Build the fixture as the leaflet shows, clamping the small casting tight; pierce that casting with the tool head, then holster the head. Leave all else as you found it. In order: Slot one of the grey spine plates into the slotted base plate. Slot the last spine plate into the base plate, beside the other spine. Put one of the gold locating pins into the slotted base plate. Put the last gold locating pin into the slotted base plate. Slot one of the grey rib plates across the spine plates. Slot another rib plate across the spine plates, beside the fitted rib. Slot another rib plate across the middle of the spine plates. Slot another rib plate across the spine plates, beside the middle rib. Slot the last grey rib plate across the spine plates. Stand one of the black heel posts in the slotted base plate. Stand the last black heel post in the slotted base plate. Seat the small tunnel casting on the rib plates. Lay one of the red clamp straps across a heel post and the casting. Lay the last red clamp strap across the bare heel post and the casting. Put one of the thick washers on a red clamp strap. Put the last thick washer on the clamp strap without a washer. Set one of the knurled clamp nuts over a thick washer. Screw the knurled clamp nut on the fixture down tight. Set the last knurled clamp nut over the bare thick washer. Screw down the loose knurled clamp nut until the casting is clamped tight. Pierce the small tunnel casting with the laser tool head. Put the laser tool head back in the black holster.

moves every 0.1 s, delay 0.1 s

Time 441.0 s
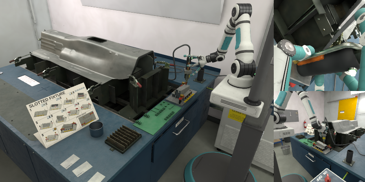C529 R608668667414542529533502594040t500473646i589471645m516523646r483523645l411471645e664553599

R511473505
R519477510
R527481515
R532484518
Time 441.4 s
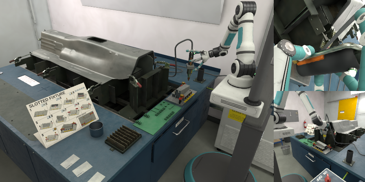C529 R616659671414542529533502594040t500473646i589471645m516523646r482523645l411471645e667550593

R534484520
R534485520t499529482m492473485
R532486521
R530486522
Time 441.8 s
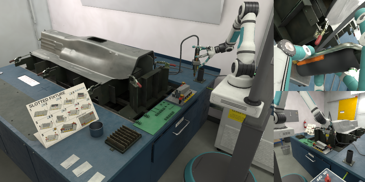C529 R628655679414542529533502594040t500473646i589471645m516523646r482523645l411471645e671551595

R528487524
R526489526
R523490529501501501500
R521491531
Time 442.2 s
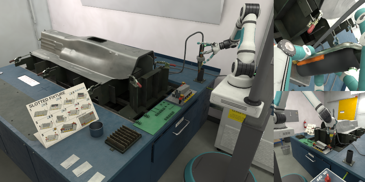C529 R640651691414542529533502594040t500473646i589471645m516523646r483523645l411471645e675554599

R520493532500501501500
R518493534500501501500
R517494535
R517494535501502501500
